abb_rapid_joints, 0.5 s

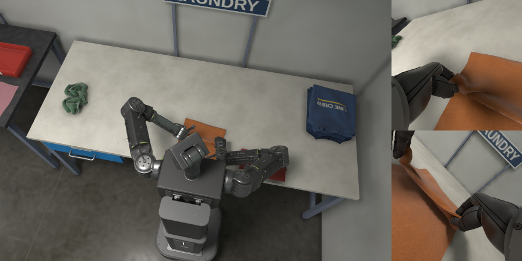R joints 63 42 -117 128 -15 -77 104, 409 -83 847, 34 7 -94, 92 20 34, 0, tips 14 36 103, 14 49 105, 4 47 104, -10 42 102, -23 44 92. L joints 91 32 -131 122 41 -73 163, 428 122 846, 6 -32 -95, -65 -73 21, 0, tips 11 -49 98, 18 -46 105, 3 -44 104, -11 -41 102, -24 -42 92. Torso joints 755. Base. Camera -344 -64 2467, 45 7 -89, 19 -98 2
T_ROB_R: MoveAbsJ [63.2,42.0,-116.5,128.1,-14.8,-77.4,104.1], vmax, fine, tool0;
T_ROB_R: g_MoveTo 0.0;
T_ROB_R: Set_thumb [14.1,35.8,103.1];
T_ROB_R: Set_index [13.6,48.8,105.3];
T_ROB_R: Set_middle [3.7,47.3,104.4];
T_ROB_R: Set_ring [-10.4,42.4,102.3];
T_ROB_R: Set_little [-23.5,43.9,91.9];
T_ROB_L: MoveAbsJ [91.4,31.7,-130.8,121.7,41.3,-72.7,162.6], vmax, fine, tool0;
T_ROB_L: g_MoveTo 0.0;
T_ROB_L: Set_thumb [10.7,-48.8,98.1];
T_ROB_L: Set_index [17.8,-45.7,105.0];
T_ROB_L: Set_middle [2.7,-44.4,104.0];
T_ROB_L: Set_ring [-10.9,-40.7,102.4];
T_ROB_L: Set_little [-23.6,-42.3,91.9];
Set_torso [754.9];
Set_base [0.0,0.0,0.0];

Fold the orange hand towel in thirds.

T_ROB_R: MoveAbsJ [61.8,42.4,-116.1,128.2,-16.0,-77.5,103.8], vmax, fine, tool0;
T_ROB_R: Set_thumb [14.1,44.8,98.1];
T_ROB_R: Set_index [16.6,39.8,101.3];
T_ROB_R: Set_middle [3.7,46.3,103.4];
T_ROB_R: Set_ring [-10.4,47.4,102.3];
T_ROB_R: Set_little [-24.5,48.9,91.9];
T_ROB_L: MoveAbsJ [91.0,31.4,-130.8,122.0,41.1,-73.2,163.2], vmax, fine, tool0;
T_ROB_L: Set_thumb [13.7,-44.8,99.1];
T_ROB_L: Set_index [16.8,-40.7,102.0];
T_ROB_L: Set_middle [2.7,-45.4,103.0];
T_ROB_L: Set_ring [-10.9,-46.7,102.4];
T_ROB_L: Set_little [-24.7,-47.3,91.8];
Set_base [0.2,0.0,0.0];
